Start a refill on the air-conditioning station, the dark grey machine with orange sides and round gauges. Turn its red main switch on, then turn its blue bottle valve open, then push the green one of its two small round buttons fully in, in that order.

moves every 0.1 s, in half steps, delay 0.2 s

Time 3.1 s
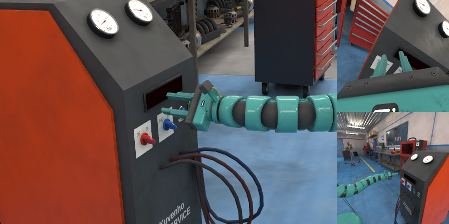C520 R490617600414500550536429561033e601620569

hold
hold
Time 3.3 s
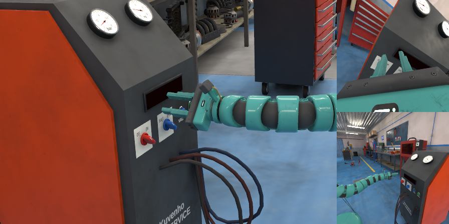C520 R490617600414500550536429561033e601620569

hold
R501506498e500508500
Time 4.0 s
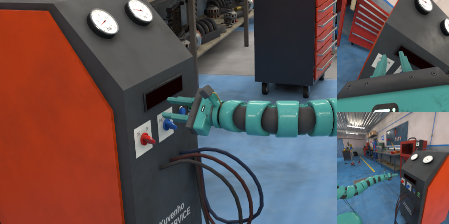C520 R490623599414500550535429561033e601626568

R501536498e500538500
R501534498e500538500
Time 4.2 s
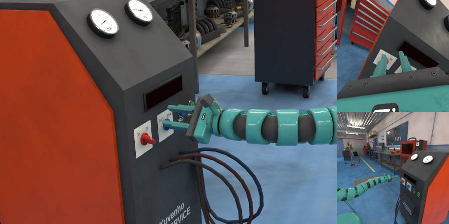C520 R490629600414500550536429561033e601631568

R501536498e500540500
R501538498e499540502
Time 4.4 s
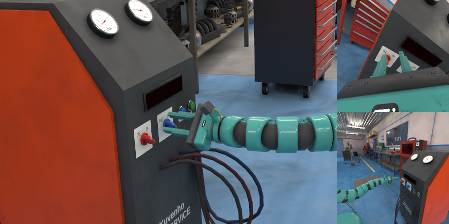C520 R490632600414500550536429561033e602635568

R501538498e499540502
R501538496e500540500
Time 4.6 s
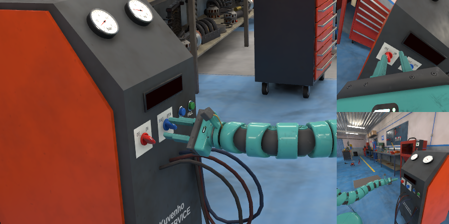C520 R490637600414500550536429561033e602639568

R500536497e500540500
R501532498e500538503
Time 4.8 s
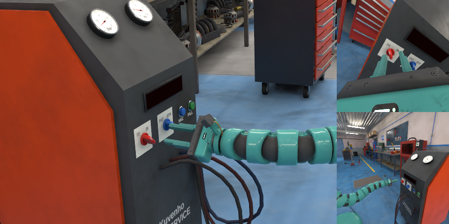C520 R490641600414500550536429561033e602644568

R501520498e499530504
Re499514504
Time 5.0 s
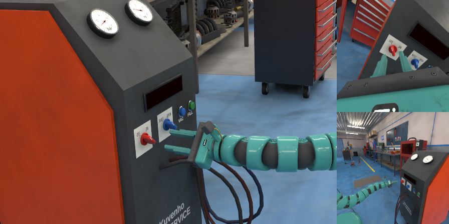C520 R490645599414500550535429561033e601648568

hold
hold
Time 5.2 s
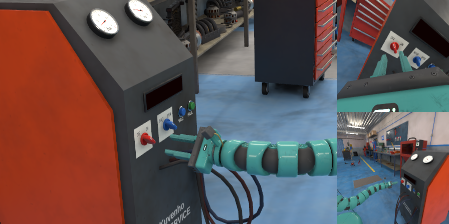C520 R490647599414500550536429561033e601650569

R501500498
hold
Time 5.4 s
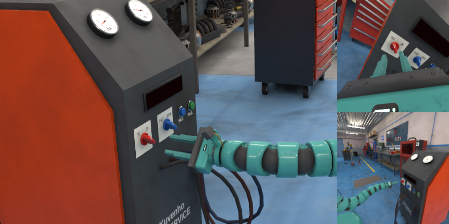C520 R490647599414500550536429561033e601649569

R496498505
R481496518
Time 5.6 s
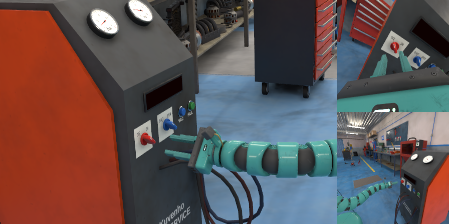C520 R490647599414500550536429561033e602650569

R467494530500502500500
R460496533
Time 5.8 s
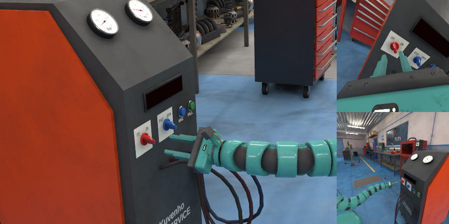C520 R488647601413500550536429561033e600649570

R460498530
R458498526
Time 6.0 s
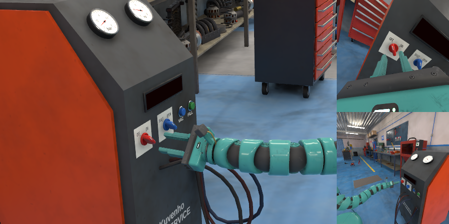C520 R484646605414500551536429561033e595648570

R462500521500500500467
R471500518
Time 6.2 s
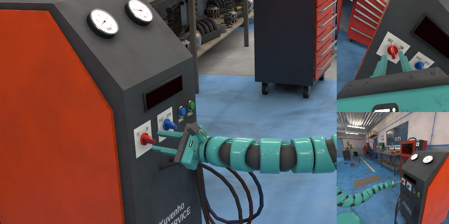C520 R479646608414500551536429561033e590647571

R482498511
hold
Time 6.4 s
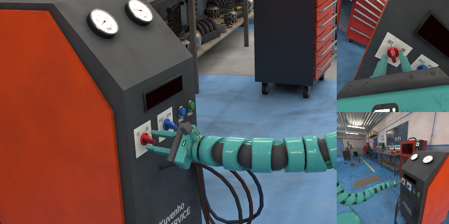C520 R476646610414499551537429561033e587647571

R500500500
hold
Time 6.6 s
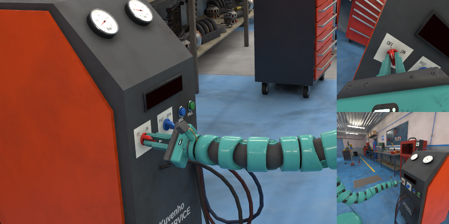C520 R475646610414500551536429561011e586646571

R500500500493500502500
R500500500474500515500
R500500500451500528500
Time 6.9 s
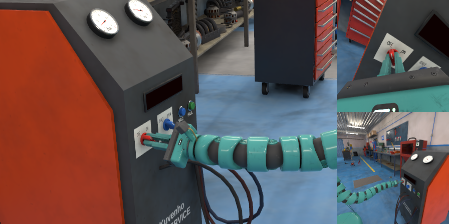C520 R475646610414500551536430561011e586646571

R500500500427500543500
R500500500410500553500
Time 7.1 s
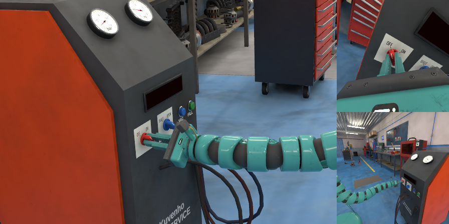C520 R475646610414500551541440569011e585648569

R500500500402500556500
R500502500401500558500
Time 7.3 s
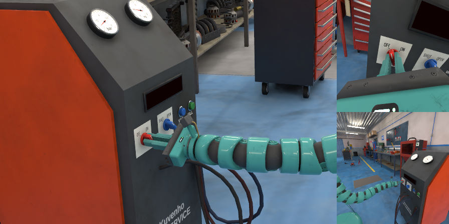C520 R475646610414500551548470582011e584649565

R500502500402500556500
R500502500411500551500
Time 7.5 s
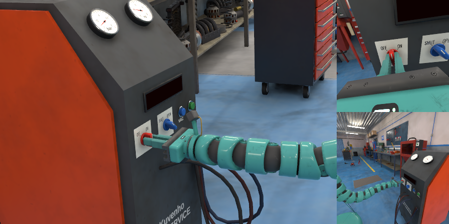C520 R475646610414499551550510586011e583650560

R500500497433500539500
R500500497455500526522
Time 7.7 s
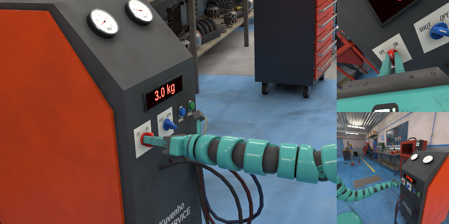C520 R475646610414499551544548576011e582649556

R500500497478500513500
hold
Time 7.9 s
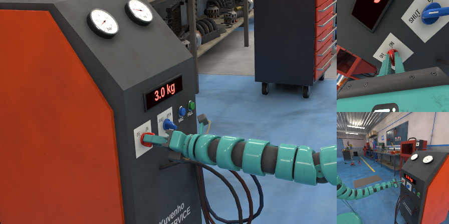C520 R475646611414500551537568563011e581649554

hold
hold
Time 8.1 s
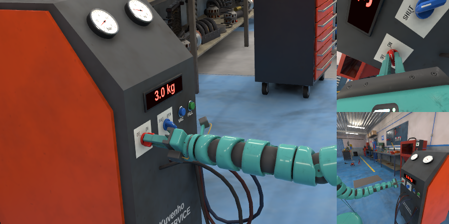C520 R475646610414500551535573559026e581649554

hold
hold
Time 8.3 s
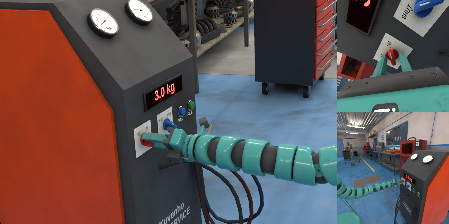C520 R475646611414500551534573559033e581649554

R501498498
hold
hold
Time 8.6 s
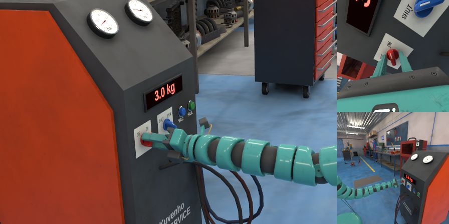C520 R475646610414500551534573559033e581649554

R516496489504500498500e517508500
R532498481509500494500e536514499
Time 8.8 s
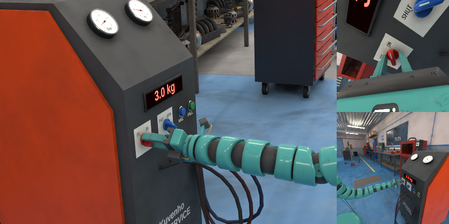C520 R475646611414500551534573559033e581649554

R543496483518500489500
R548498493530500483500
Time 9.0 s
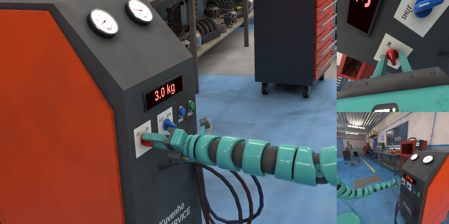C520 R477647609414500551535572560033e584650554

R550498513553500470500e557512538
R552496537571502459500e554506551
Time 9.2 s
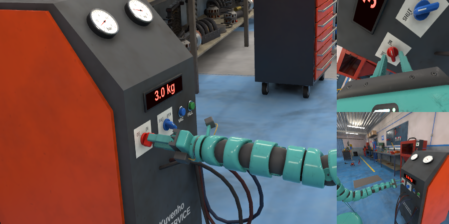C520 R481646608414500550538565565033e591652556

R551496556587502448500e550500560
R548498566595500444500e546494565
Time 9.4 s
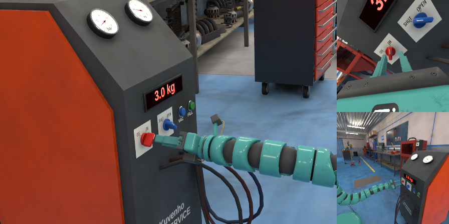C520 R487646610414500550545544577033e596653562

R541498571597500445500
R531498568593500447500
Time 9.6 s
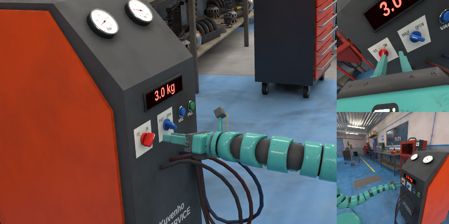C520 R492646617414501551551508586033e602652569

R514496558578500453500
R495494546559500465500
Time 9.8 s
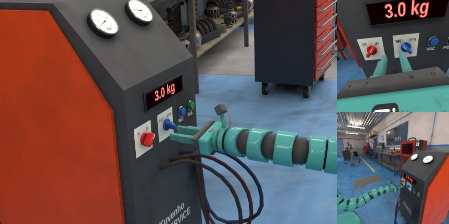C520 R496647624414500551548468582033e606650578

R479496534536502479500
R469496524517502490467
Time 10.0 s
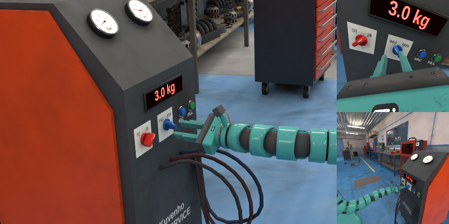C520 R497646630414500550540440569033e606646584

R471500518
R480500513
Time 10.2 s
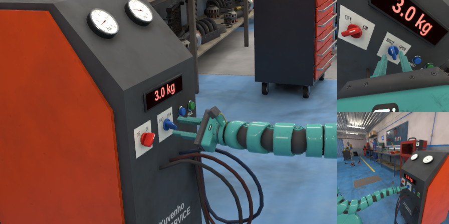C520 R494646634414500551537430562033e602646585

R491496506
hold
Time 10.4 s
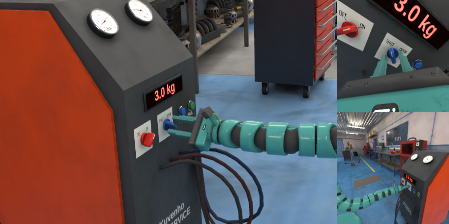C520 R491647636414500551536429561033e599646585

hold
R501498498498500503500
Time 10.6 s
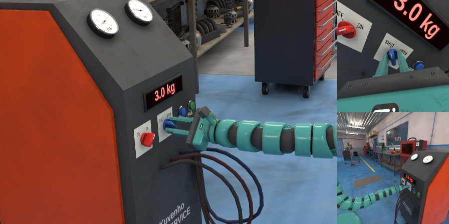C520 R490646636414500551536430561011e598645585

R501498498480500513500
R501498498455500526500
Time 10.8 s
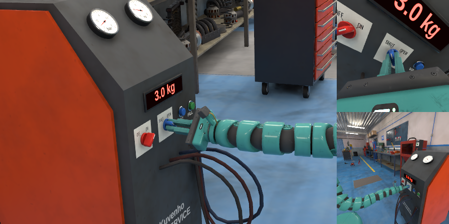C520 R490646636414500551536430561011e598646585

R501498498430500543500
R501500498413500552500
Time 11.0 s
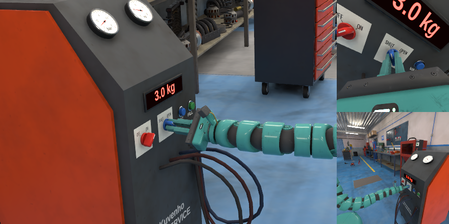C520 R490646636414500551540438567011e598647584

R501500498404500558500
R501500498401500558500
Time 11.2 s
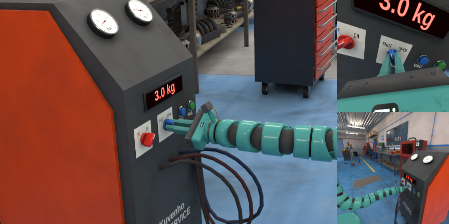C520 R490646636414500551548466581011e596648581

R501500498401500558500
R501500498406500555500
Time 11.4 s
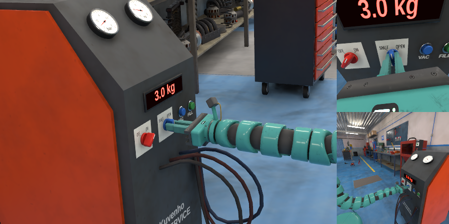C520 R490646636414500551551506586011e595649579

R501500498427500543500
R501500498451500528522
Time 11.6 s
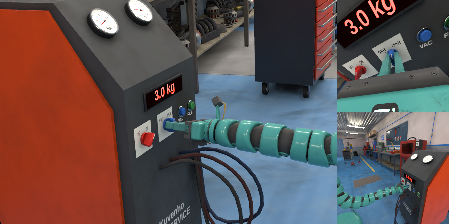C520 R490646636414500551545545577011e595650578

R501500498476500515500
R501500498491500506500
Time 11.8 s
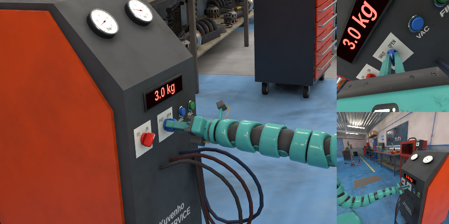C520 R490646636414500551537568563011e594650577

hold
hold
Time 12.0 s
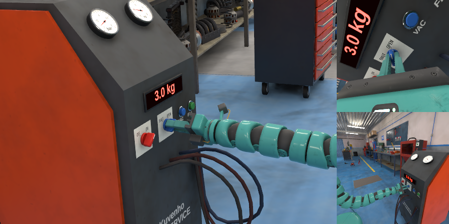C520 R490646636414500551535572560011e594650577

hold
hold
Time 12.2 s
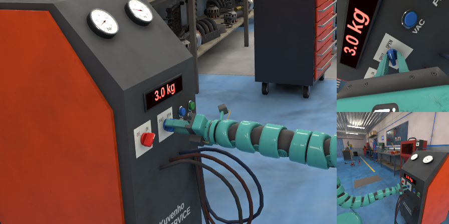C520 R490647636414500551535573559033e594650577

hold
R516496489504500498500
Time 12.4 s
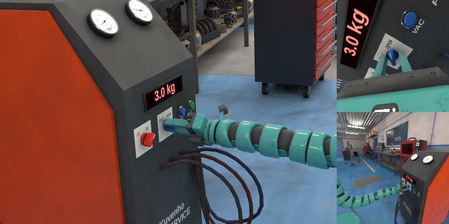C520 R490646636414500551534574558033e595650577

R532496481508500496500
R544498485
R546498499503500500467
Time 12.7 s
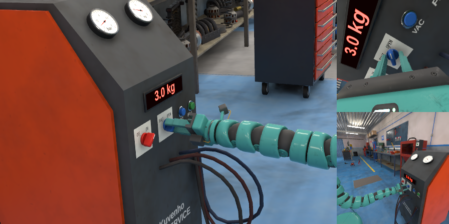C520 R492646635414500551535572560033e598651576

R548492526
R551494551
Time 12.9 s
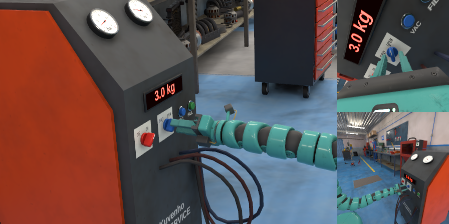C520 R497646634414500551536571561033e603651576

R556494572
R556492585
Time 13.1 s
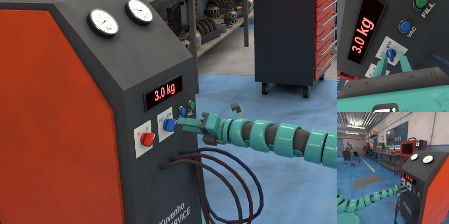C520 R502645638414500551536571561016e608650582

R551492589
R541492586
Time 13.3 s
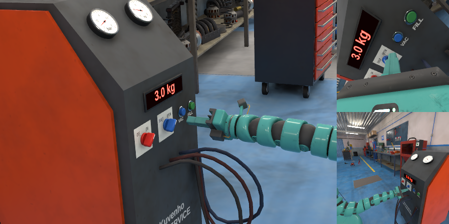C520 R508645646414500550536571561000e614647589

R524492571
R505494554
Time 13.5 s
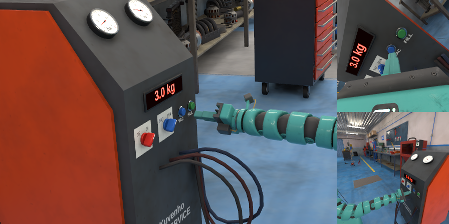C520 R513645656414500550535571561000e617643596

R488496536
R476494522
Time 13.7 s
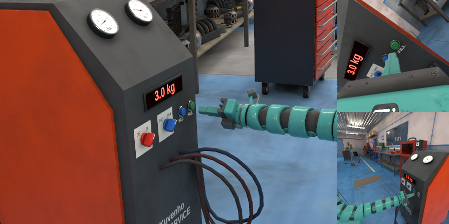C520 R515644663414500550535571561000e616640601

R476496515
R477498510
